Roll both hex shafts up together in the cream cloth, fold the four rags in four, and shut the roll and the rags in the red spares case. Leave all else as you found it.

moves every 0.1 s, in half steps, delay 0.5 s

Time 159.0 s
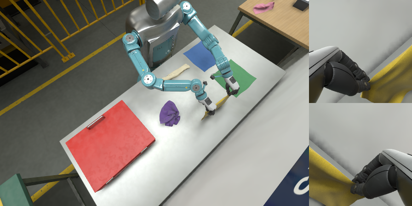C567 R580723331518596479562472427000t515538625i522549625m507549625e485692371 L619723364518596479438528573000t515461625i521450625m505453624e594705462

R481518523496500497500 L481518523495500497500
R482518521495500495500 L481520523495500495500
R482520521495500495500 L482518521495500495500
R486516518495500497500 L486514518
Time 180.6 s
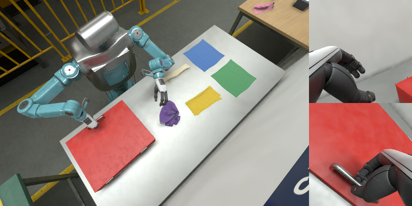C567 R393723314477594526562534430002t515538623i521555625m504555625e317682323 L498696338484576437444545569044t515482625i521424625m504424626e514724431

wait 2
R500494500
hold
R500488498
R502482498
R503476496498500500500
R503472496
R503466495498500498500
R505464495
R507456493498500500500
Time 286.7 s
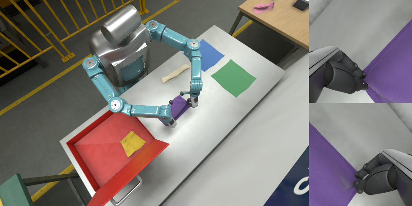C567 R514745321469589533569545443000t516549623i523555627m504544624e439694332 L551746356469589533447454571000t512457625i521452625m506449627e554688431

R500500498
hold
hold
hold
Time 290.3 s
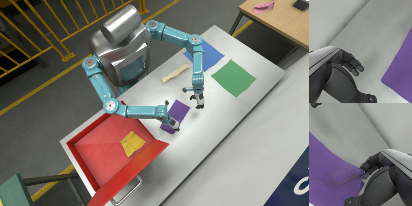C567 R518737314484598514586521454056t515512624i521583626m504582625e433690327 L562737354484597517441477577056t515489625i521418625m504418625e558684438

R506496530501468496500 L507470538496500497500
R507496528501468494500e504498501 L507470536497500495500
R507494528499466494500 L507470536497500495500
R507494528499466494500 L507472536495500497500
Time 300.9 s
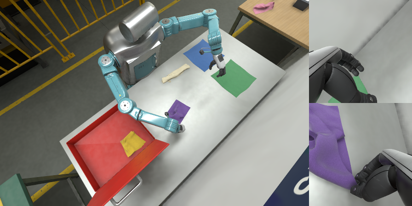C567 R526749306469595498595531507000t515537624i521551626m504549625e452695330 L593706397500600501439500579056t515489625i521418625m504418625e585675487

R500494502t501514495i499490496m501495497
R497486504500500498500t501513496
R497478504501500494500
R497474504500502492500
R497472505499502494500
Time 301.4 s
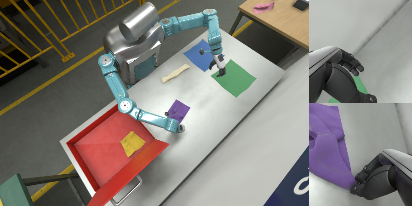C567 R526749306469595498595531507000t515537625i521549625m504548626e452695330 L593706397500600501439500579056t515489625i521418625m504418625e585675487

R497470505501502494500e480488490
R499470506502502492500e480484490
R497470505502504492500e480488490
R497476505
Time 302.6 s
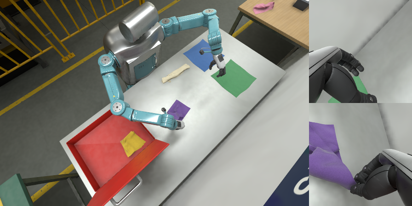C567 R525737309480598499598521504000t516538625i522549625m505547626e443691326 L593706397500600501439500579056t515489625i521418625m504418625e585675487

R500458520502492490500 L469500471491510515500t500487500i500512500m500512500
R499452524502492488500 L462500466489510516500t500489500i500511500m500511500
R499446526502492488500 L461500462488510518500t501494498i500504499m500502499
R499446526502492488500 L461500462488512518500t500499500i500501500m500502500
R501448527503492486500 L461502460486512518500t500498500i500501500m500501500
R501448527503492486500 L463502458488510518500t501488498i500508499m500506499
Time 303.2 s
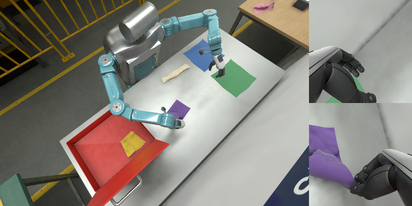C567 R525734310481598499598519506000t516538625i522549625m505547626e442690325 L591706395497600499440499580047t515484625i521422625m504422625e585675486

R500448529502492488500 L468502455490510518500t500499500i500501500m500502500
R501448527502492488500e489482496 L470500453492510519500t500497499i500502500m500501500
R499446524502490488500 L473502452493510517500t499505501i500498501
R497446524502490488500 L473502450493510517500e501504462
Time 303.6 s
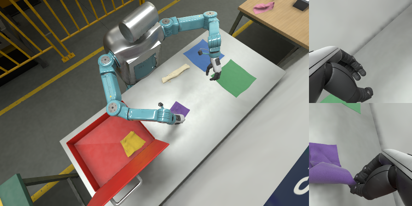C567 R525723315490599500599510512000t516538625i522549625m505547626e438688324 L582706387484598491447499585028t515474624i521431625m504430625e586677482

R498446522502492488500 L474504448493510517500
R496446520503492486500 L474502448493510517500
R495444517505490487500 L473502450492510519500
R493444515505490487500 L475504450492510519500
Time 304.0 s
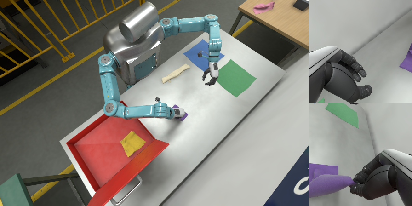C567 R526712321499600501598500518000t516538625i522549625m505547626e435686323 L574706377470595486454499589021t516470624i521434625m504434625e587679476

R493442513504490489500 L475504450493510517500
R492444511504490489500 L473504450493510517500
R492444511505490487500 L474502448493510517500
R490444510505490487500e494480499 L476504448493510517500
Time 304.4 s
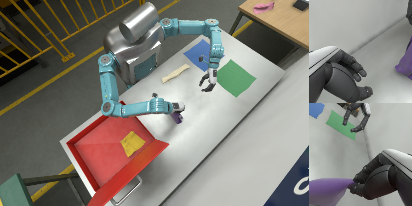C567 R526701326509600502597491524000t516538625i522549625m505547625e434683322 L568706366458589484461498592024t515472624i521434625m504434625e587680467

R491442513505490487500 L474504448493510517500
R491444513504492489500 L475502452493510517500
R494458509504494491500 L481502462493508513500
R497472505503496495500 L487502473496504509500
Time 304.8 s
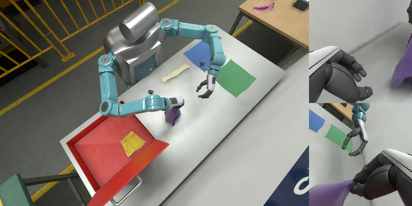C567 R524689329517598506593482531000t516538625i522549625m505547625e433681322 L562706356445582484468498595024t515472624i521434625m504434625e585684457

R497486504
R498494502500498498500
R500500500 L500500500
hold
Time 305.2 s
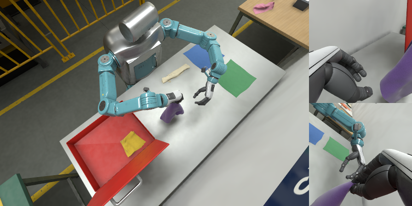C567 R523677332526596511589472536000t516538625i522549625m505547625e432677322 L556707345434574485476499597024t515472624i521434625m504434625e582688447

hold
hold
hold
hold
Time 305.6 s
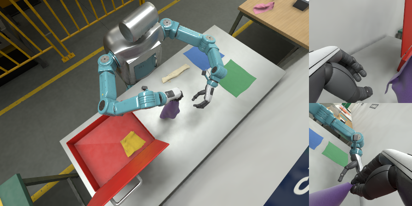C567 R522673333528595512587469538000t516538625i522549625m505547625e432676322 L555707341431571485478500598024t515472624i521434625m504434625e581690443

hold
hold
hold
hold
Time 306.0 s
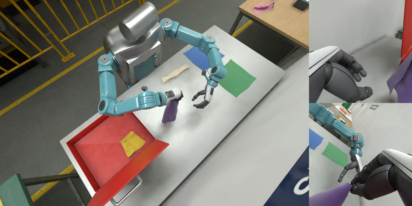C567 R522673332529595513587469538000t516538625i522549625m505547625e432677322 L554707341431571485478500598024t515472624i521434625m504434625e581690443

hold
hold
hold
hold
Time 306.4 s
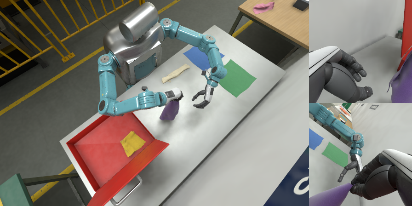C567 R522673332529595513587469538000t516538625i522549625m505547625e432677322 L554707341431571485478500598024t515472624i521434625m504434625e581690443

hold
hold
hold
hold
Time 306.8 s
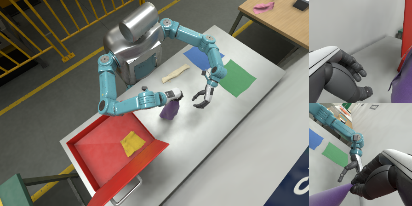C567 R522673332529595513587469538000t516538625i522549625m505547625e432677322 L554707341431571484478500598024t515472624i521434625m504434625e581690443

hold
hold
hold
hold
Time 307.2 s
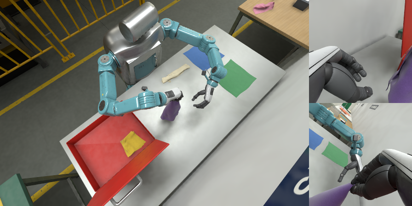C567 R522673332529595513587469538000t516538625i522549625m505547625e432677322 L554707341431571484478500598024t515472624i521434625m504434625e581690443

hold
hold
hold
hold
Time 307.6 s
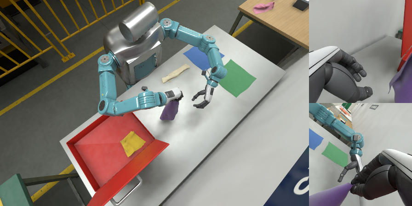C567 R522673332529595513587469538000t516538625i522549625m505547625e432677322 L554707341431571485478500598024t515472624i521434625m504434625e581690443

hold
hold
hold
hold
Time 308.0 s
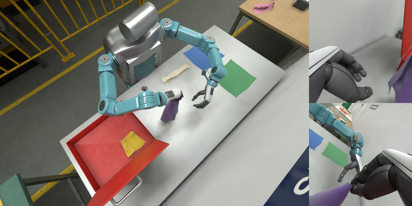C567 R522673332529595513587469538000t516538625i522549625m505547625e432677322 L554707341431571485478500598024t515472624i521434625m504434625e581690443

hold
hold
hold
hold
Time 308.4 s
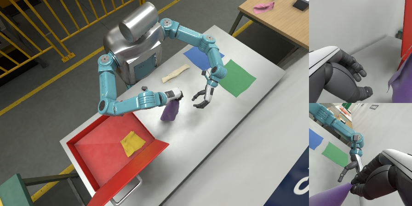C567 R522673332529595513587469538000t516538625i522549625m505547625e432677322 L554707341431571485478500598024t515472624i521434625m504434625e581690443

hold
hold
hold
hold
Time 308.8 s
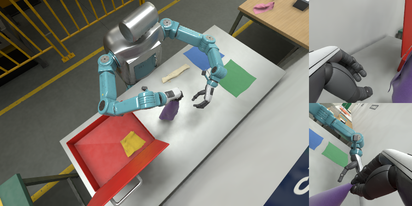C567 R522673332529595513587469538000t516538625i522549625m505547625e432677322 L554707341431571485478500598024t515472624i521434625m504434625e581690443

hold
hold
hold
hold
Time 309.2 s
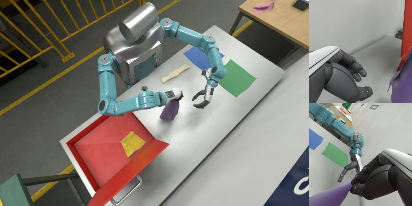C567 R522673332529595513587469538000t516538625i522549625m505547625e432677322 L554707341431571485478500598024t515472624i521434625m504434625e581690443

hold
hold
hold
hold
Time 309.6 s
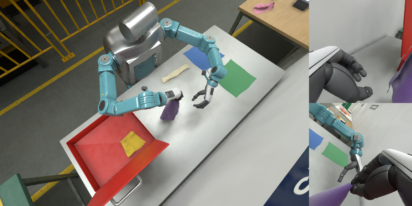C567 R522673332529595513587469538000t516538625i522549625m505547625e432677322 L554707341431571485478500598024t515472624i521434625m504434625e581690443

hold
hold
hold
hold
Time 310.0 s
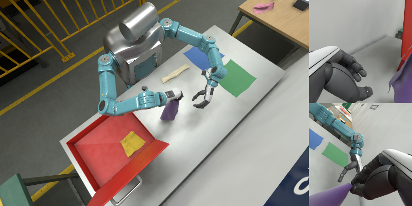C567 R522673332529595513587469538000t516538625i522549625m505547625e432677322 L554707341431571485478500598024t515472624i521434625m504434625e581690443

hold
hold
hold
hold
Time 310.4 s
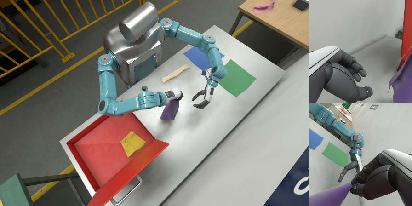C567 R522673332529595513587469538000t516538625i522549625m505547625e432677322 L554707341431571485478500598024t515472624i521434625m504434625e581690443

hold
L494508499497492504500
L488516500495484507500e509506524
L482526500494476509500
L478528500494470511500
L473530501493468513500
L473530501491468513500
L473532501491468513500
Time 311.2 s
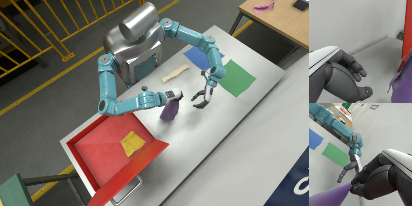C567 R522673332529595513587469538000t516538625i522549625m505547625e432677322 L554708341431569481474500597024t515472624i521434625m504434625e581690444

L471532500493470513500
L471530500493468513500
L472530499491468513500
L474530497491466513500
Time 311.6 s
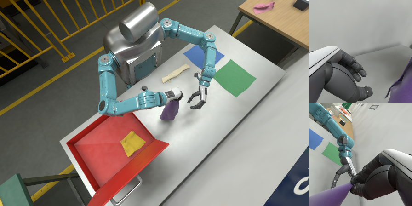C567 R522673332529595513587469538000t516538625i522549625m505547625e432677322 L549714340431563463454502589024t515472624i521434625m504434625e583692451

L474528495491468513500
L474524489494478509500
L471520480497488504500e474534477
L471518474e477518471
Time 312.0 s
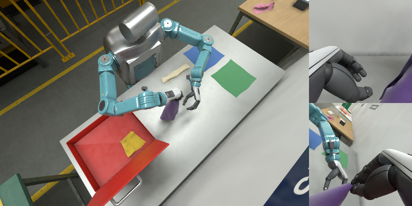C567 R522673332529595513587469538000t516538625i522549625m505547625e432677322 L543720340437555445435502576024t515472624i521434625m504434625e582700454

L471518474e477516471
L471518474e477516471
L472516474e479516471
L478512479e482512476
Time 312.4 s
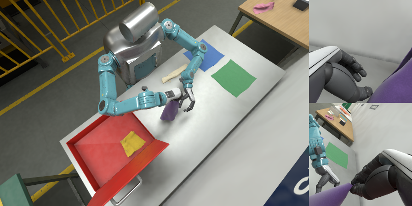C567 R522673333529595513587469538000t516538625i522549625m505547625e432677322 L538725338444547432422500563024t515472624i521434625m504434625e575716452

L487508485e489508486
L493504493e493502493
hold
hold
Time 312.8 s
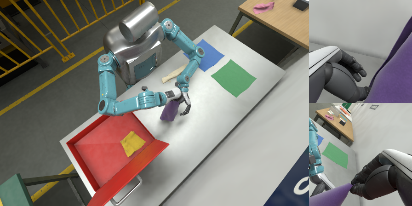C567 R522673332529595513587469538000t516538625i522549625m505547625e432677322 L531729332445547431422500562024t515472624i521434625m504434625e571719446

hold
hold
hold
hold
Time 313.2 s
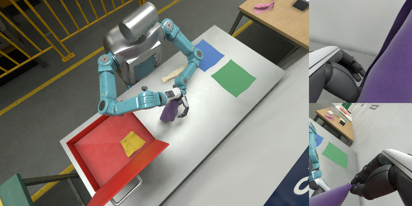C567 R522673332529595513587469538000t516538625i522549625m505547625e432677322 L529730329445547431422500562024t515472624i521434625m504434625e568721442

hold
hold
hold
hold
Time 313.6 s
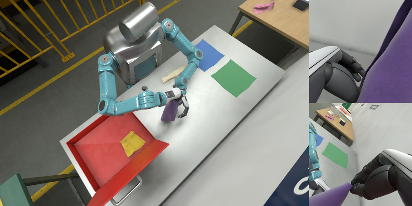C567 R522673332529595513587469538000t516538625i522549625m505547625e432677322 L529730329445547431422500562024t515472624i521434625m504434625e568721442

hold
hold
hold
hold
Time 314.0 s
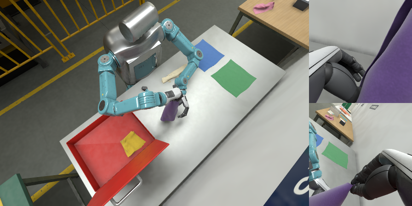C567 R522673332529595513587469538000t516538625i522549625m505547625e432677322 L529730329445547431422500562024t515472624i521434625m504434625e568721442

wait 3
L497500504t500496500i500504500m500503500
L495502505t500495500i500505500m500504500
Lt500495500i500506500m500504500
Lt500496500i500506500m500504500
Lt500496500i500506500m500504500
Lt500496500i500506500m500504500
Lt500496500i500506500m500504500
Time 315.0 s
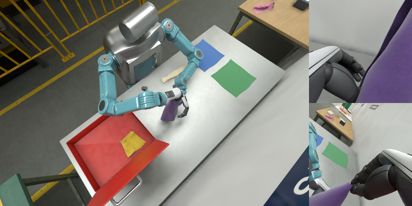C567 R522673332529595513587469538000t516538625i522549625m505547625e432677322 L529730330445547431422500562022t515472624i521435626m504435625e568721442

Lt500496500i500506499m500504500
Lt500496500i500507499m500505500
Lt500495500i500506499m500505500
Lt500494500m500505500
